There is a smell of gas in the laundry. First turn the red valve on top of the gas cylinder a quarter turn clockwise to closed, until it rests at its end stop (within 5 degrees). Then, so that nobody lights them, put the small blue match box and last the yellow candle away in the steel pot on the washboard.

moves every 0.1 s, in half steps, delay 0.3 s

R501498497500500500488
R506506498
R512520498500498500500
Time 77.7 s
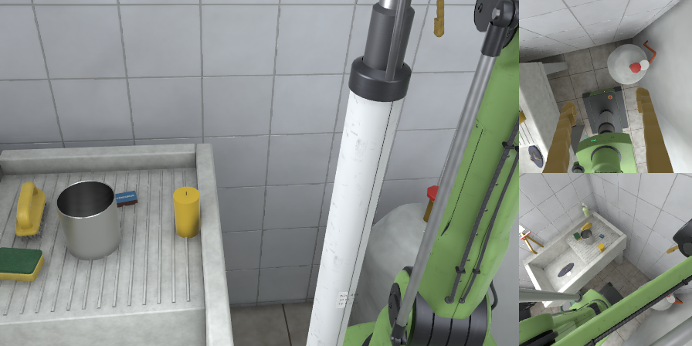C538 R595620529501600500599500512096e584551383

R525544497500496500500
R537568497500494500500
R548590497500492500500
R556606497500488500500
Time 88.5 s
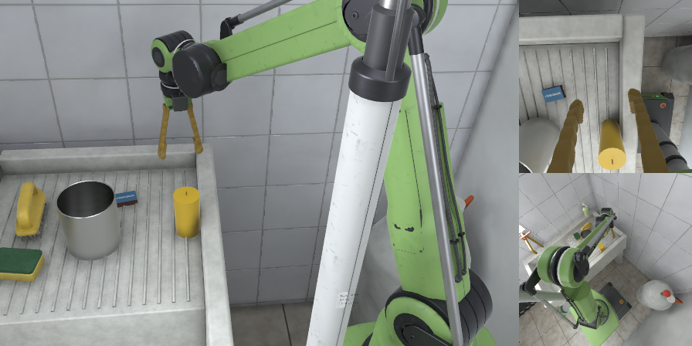C538 R457693508501600499595499531073e545563418

R419534489501498502500
R457536492
R482526496
R493512498
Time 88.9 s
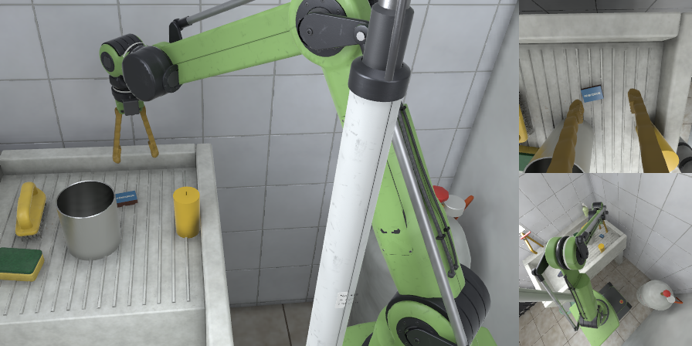C538 R434697506501600500595499532073e531571423

hold
R501498497
hold
hold
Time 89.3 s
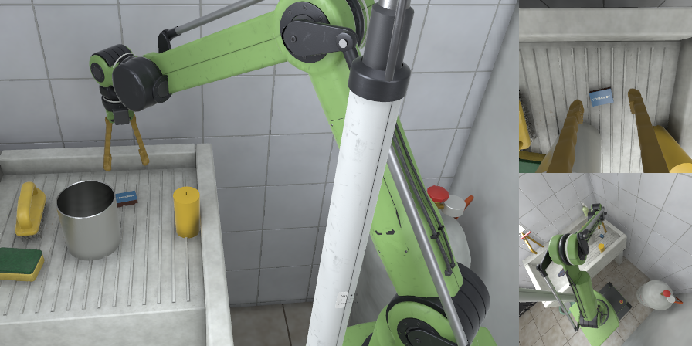C538 R431701506500600500595500532073e529572424

hold
hold
R501498496
hold
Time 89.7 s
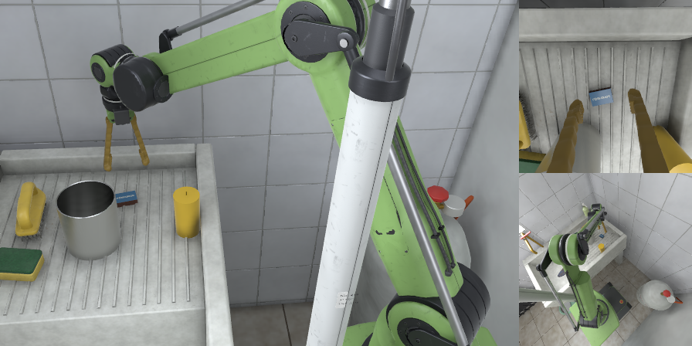C538 R432701506500600500595500532073e529572424

hold
hold
R498506488
R497514475
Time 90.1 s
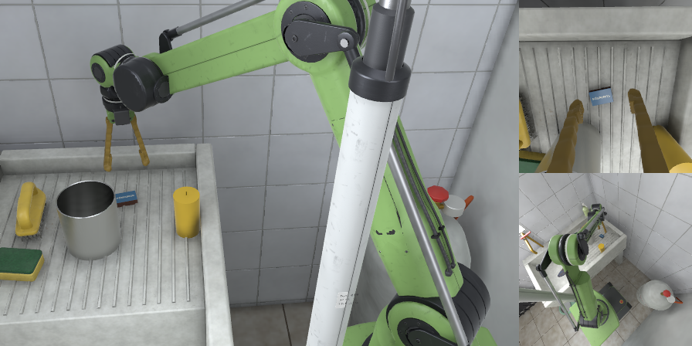C538 R432701505500600500595500532073e529572424

R495532463
R494548460
R494564472500498500500
R498568488
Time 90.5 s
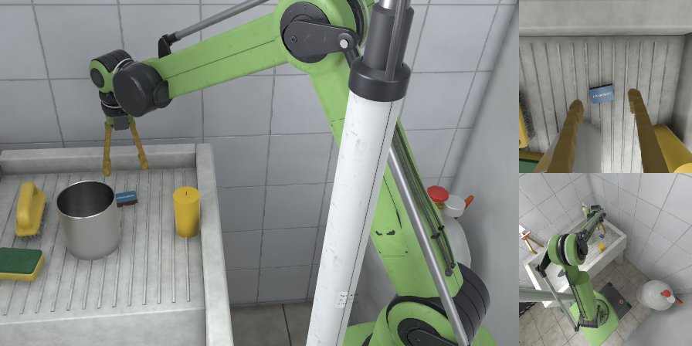C538 R431704501500600500595500532073e528572423

R499556496
R499540496
R501528497
R501520497
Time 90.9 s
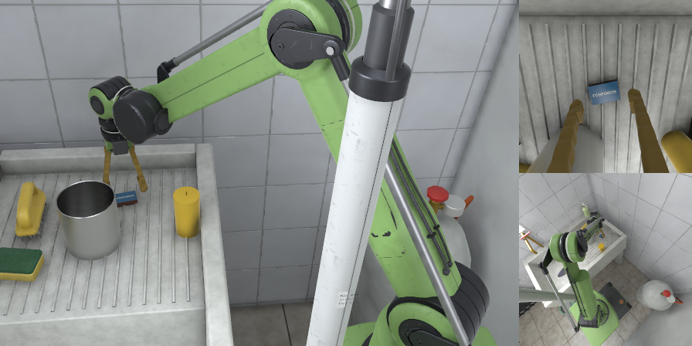C538 R430718498500600500595500533073e523576425

R499510498
hold
hold
hold
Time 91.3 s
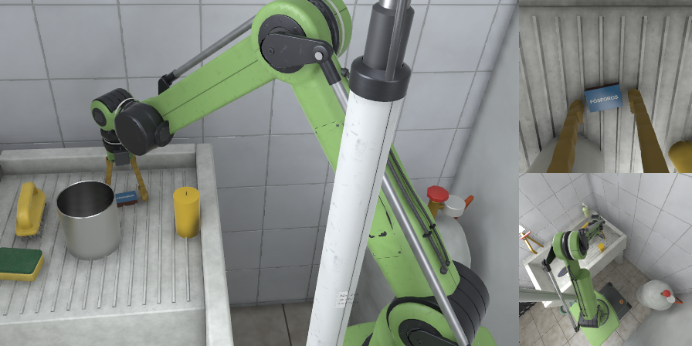C538 R430723497500600500595500533073e521578427

R501498497500500500467
hold
hold
hold
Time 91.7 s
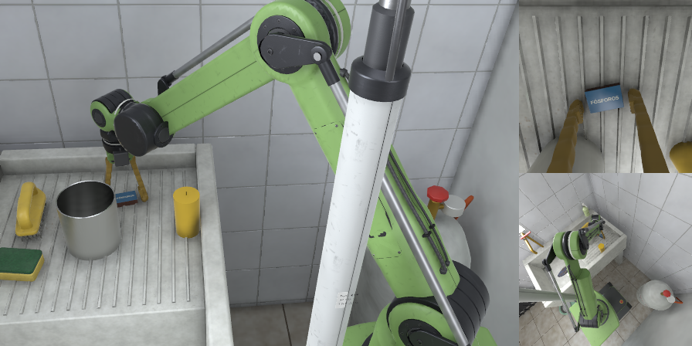C538 R430723497500600500595500533073e521578427

hold
hold
hold
hold
